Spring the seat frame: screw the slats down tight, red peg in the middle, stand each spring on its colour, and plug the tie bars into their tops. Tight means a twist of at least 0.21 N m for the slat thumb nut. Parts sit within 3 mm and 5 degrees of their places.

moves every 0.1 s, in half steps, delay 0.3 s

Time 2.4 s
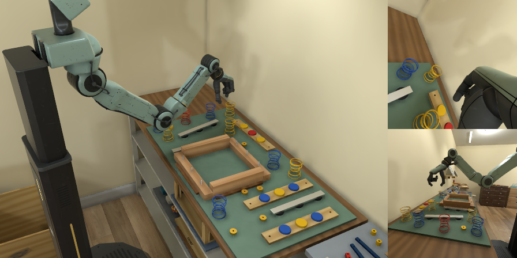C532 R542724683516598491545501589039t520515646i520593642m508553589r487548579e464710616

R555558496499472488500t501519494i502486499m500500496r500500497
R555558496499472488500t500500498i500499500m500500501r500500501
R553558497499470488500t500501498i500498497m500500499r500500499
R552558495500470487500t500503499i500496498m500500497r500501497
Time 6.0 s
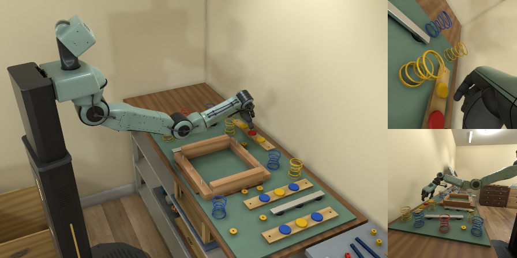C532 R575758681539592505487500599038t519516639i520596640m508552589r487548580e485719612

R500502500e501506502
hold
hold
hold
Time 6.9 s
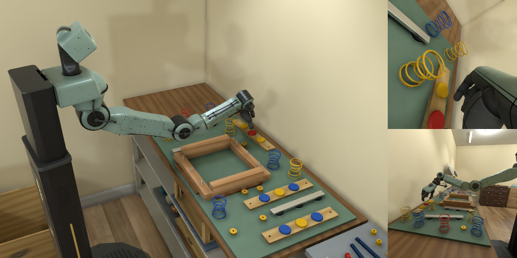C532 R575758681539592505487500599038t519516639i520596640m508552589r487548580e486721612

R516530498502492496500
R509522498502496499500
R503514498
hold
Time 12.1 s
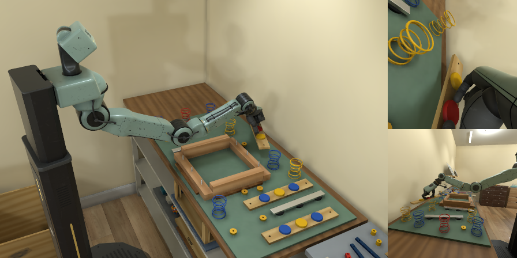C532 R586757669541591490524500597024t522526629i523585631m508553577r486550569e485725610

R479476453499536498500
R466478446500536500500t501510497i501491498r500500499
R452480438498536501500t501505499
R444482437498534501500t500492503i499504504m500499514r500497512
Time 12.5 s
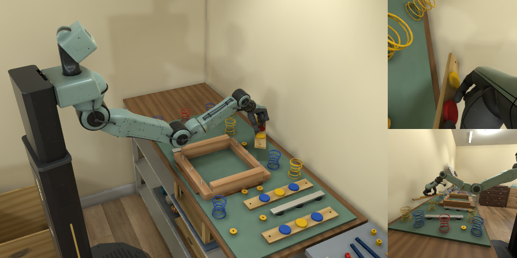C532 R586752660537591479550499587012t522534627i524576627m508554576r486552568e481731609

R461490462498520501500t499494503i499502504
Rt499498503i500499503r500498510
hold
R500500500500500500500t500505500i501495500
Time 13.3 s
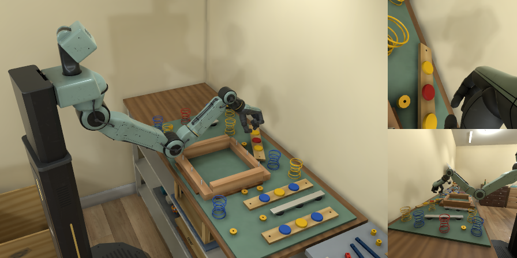C532 R575747646531591471571498571005t522538629i525571631m508552590r487549579e475741607

Rt500504500i501495500
R501500502500498500500t500500499i499506500
R502504503500494500500t500495499i498511499
R503508508501488502500t500491500i498513499
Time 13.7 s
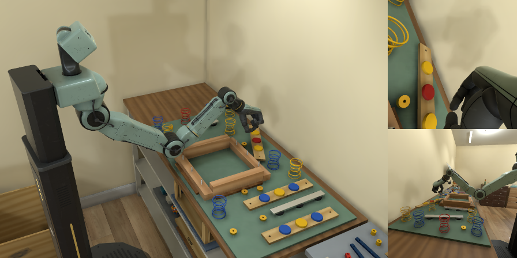C532 R575747646531591471571499571000t522543629i525565631m508552590r487549579e475741607

R506514511500482503500t500489502i499512500
R508518514500476503500t500490501i499511500
R511520517501472502500t500490500i499511500
R511520517501470502500t499490502i498511503
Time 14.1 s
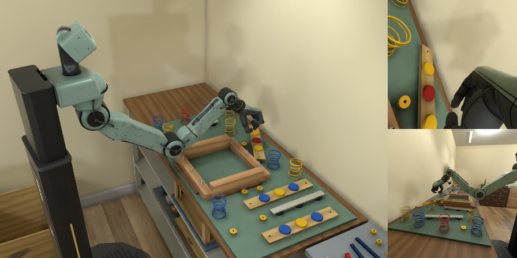C532 R576749647532591473566499575007t522537629i524575630m508553590r487549579e476740606

R511518517500470503500t496488508i497508507
R509518518501472504500t496491509i497507509
R509520518501472504500i499504506
R509522515500472503500t500498502
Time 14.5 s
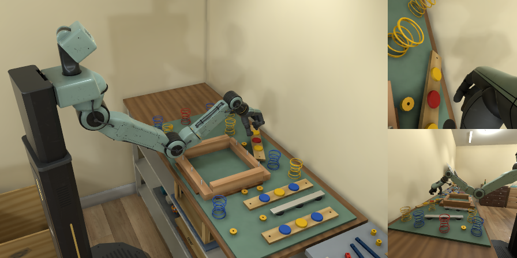C532 R578753651535592480548500588027t522525631i522590632m508553590r487549579e478738604

R511522517500470503500
R511522517500470503500
R509522515500472503500t501500500
R508526514500476503500
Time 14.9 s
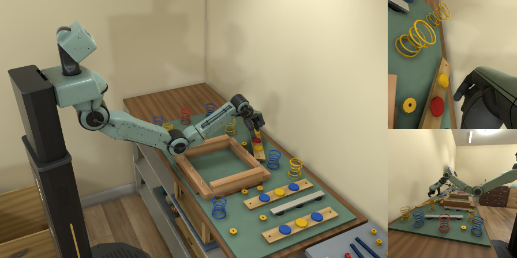C532 R581758656536592487528502596038t519517639i520595640m508553590r487549579e482733603

R506524511501482502500
R503520508500488500500
R502512503
hold
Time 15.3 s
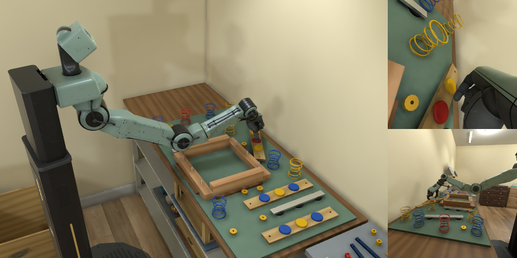C532 R583763659536593494508504600038t520517639i520595640m508553590r487549579e486727603

hold
hold
R500514500t500502497i500498497
R500528500t501505492i501495492
R500526500t502504492i502496492
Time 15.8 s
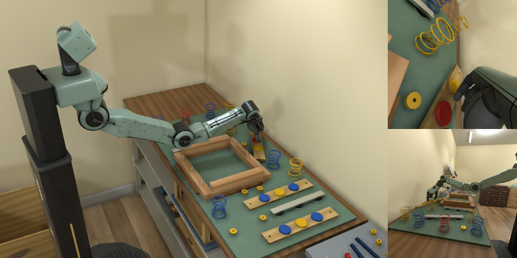C532 R583765660536593495504504600038t520517639i520595640m508553590r487549579e487726603

R500516500t502504493i501496494
R498508501t501503497i501496498
R498504501t501503499i501496499
R500504500t500502500i500496500
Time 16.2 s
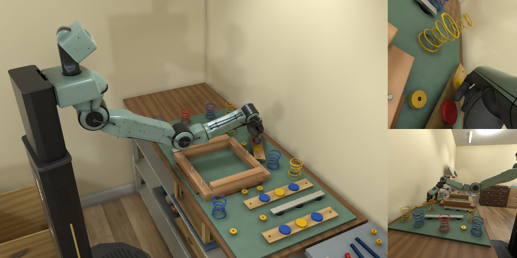C532 R583770660536593495505504600030t521522631i522590632m508553590r487549579e486727603

Rt500502500i500495500
Rt500497501i501495500
Ri501495500
Rt500502499i500499500
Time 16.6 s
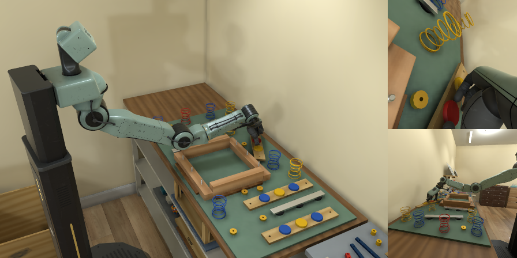C532 R583771660536593495505503600026t522525629i522586630m508553590r487549579e486727603

Rt500507498i500497499m500500498r500500499
R499500498t501512497i501493497m500499496r500500496
R499486498t501512496i502489496
R499466498500502500500t501510497i502490496m500500496r500500496
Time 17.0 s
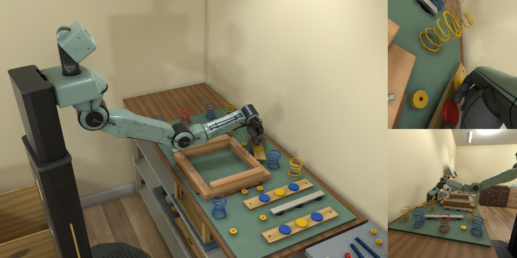C532 R583771660536593495505503600025t522524629i523583630m508553590r487549579e486727603

R491440489500508500500t500508497m500500496r500500497
R484426477502518499500t500507498i501492497m500500496r500500497
R483438465502526499500t500508497i501491497m500500496r500501497
R484456459499532498500t500509496i501490496m500500496r500501497
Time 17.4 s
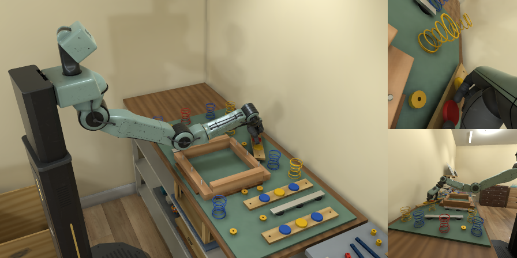C532 R583766660536593495506503600024t522525630i523584631m508552585r487549575e486728603

R485472458499536498500t501511496i502489496m500500496r500501497
R484480459500538497500i502488495m500500497r500501497
R477486454500538497500m500501497
R468490452499536498500t500511496r500501498
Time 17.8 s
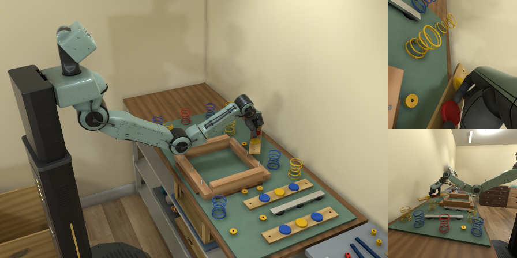C532 R579754651536593488526502596024t522526630i522584631m508552580r487550571e482735601

R454490444499536498500
R442490438499536498500
R431492434497536500500
R424492435497534500500
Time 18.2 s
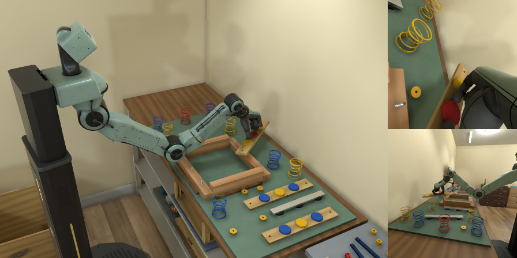C532 R573751641533592479552501585024t523525630i522584631m508553576r486551568e474745599

R420492436497532500500
R420494436497532500500
R420496436497530500500
R421500437497530500500
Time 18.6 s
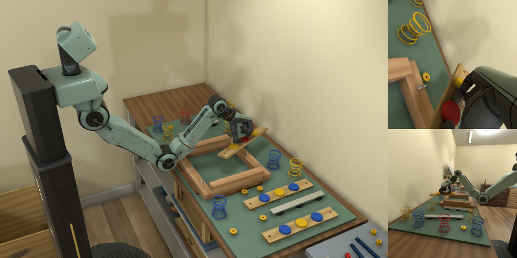C532 R557749626528592471572500569024t523525630i522584631m508553576r486551568e464756596

R430508443496528501500
R444518454497524502500
R465528471498516501500
R485532487
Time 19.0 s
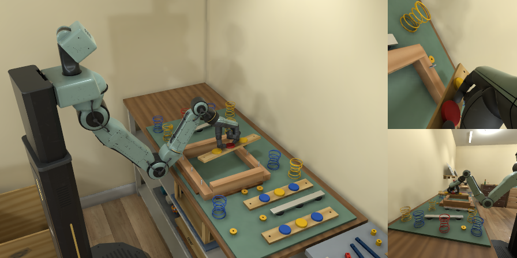C532 R540749612522591465586499551024t523525630i522584631m508553576r486551568e454764593

R496522495
hold
R500500500498500501500
hold
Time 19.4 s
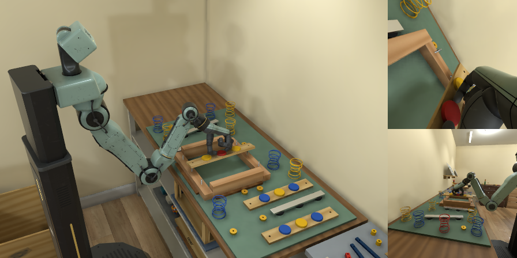C532 R533755606519591463590499543024t523525630i522584631m508553576r486551568e447768591

hold
R500494500504502502500
R499490498509502505500
R499492498517500509500
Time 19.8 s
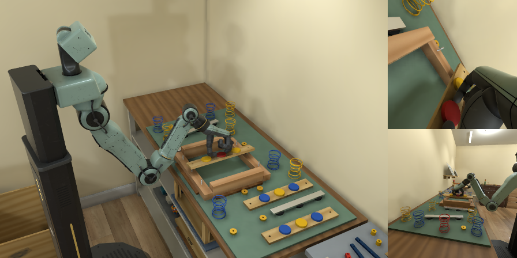C532 R533755606518591462590500543024t523525630i522584631m508553576r486551568e448768591

R500496497521500511500
R499500496519500511500
R499504498513500507500
R498504501508500504500
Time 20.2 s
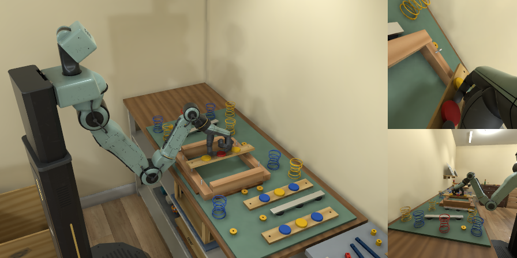C532 R533754606513595470591501542024t523525630i522584631m508553576r486551568e452766589

hold
Rt499511496m500501500r500501500
R500498500
hold
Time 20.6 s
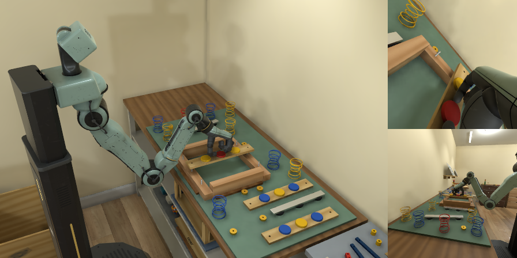C532 R532755607508597479591501542024t522525630i522584631m508553576r486551568e452766587

R499502498
R500504497503500500500
R502506499
R500508500
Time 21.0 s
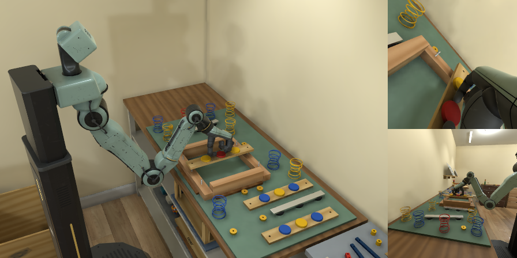C532 R532755606509597479591501542024t522526630i522584631m508554576r486552568e452766587

R498510501
R498510501
R500512500
R500516500
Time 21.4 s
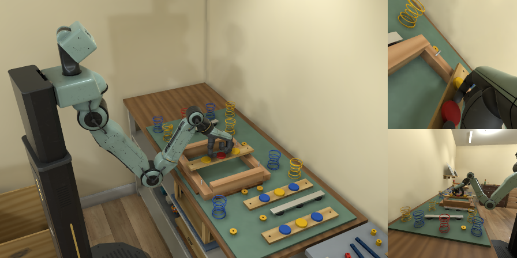C532 R532757606508598480591501542024t522526630i522584631m508554576r486552568e451767586

R500520500
R500520500
R500522500
R500526500t502511497i502488495
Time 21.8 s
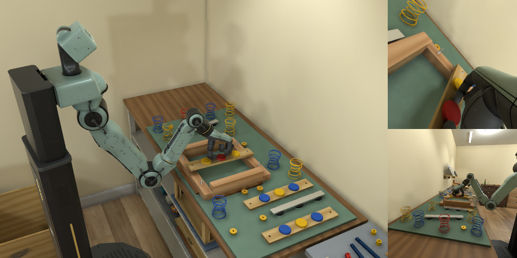C532 R532760606508598480591501542024t521526629i522585631m508554576r486552568e449768586

R500528500
hold
hold
R500514500
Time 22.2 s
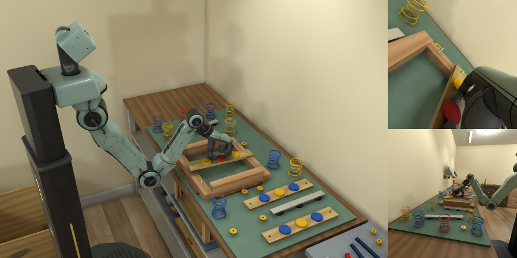C532 R532760606507598479591502542024t520526629i522585631m508554576r486552568e450767586

R500504500
R499498498
R499494498
R498496501500500497500
Rt502513495i502488496
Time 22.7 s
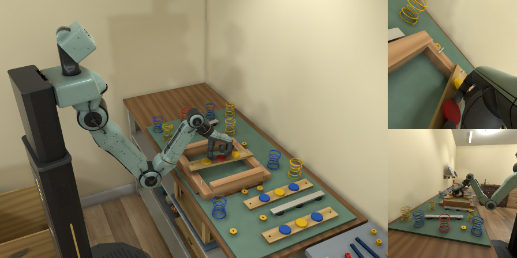C532 R532760606507598479591502542024t521526629i522585631m508554576r486552568e450768586

R498500501500502500500t501508498i501493499
Rt500505499i500496500
Rt499493503i499503504m500498514r500497512
Rt499495503i499501504
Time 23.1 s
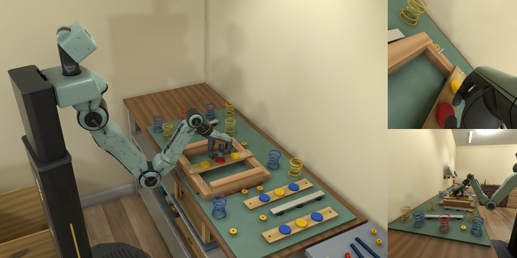C532 R532759606508598480591501542007t523537626i524573626m508554576r486552568e450768586

Rt500499503i500499503r500498510
Rt500503501i501496501m500501503
Rt500505500i501495500
Rt500505500i500495500
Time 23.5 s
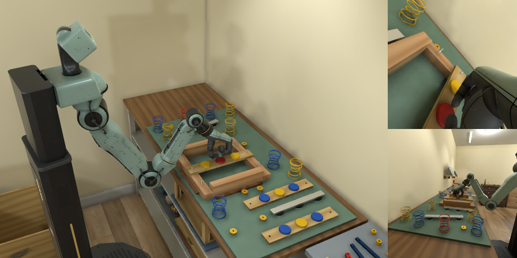C532 R532759606508598480591501541008t522535628i524573631m508552588r487549578e450768586

Ri500495500
Rt500504500i500495500
Rt500504500
R502494499t500499499i499507499
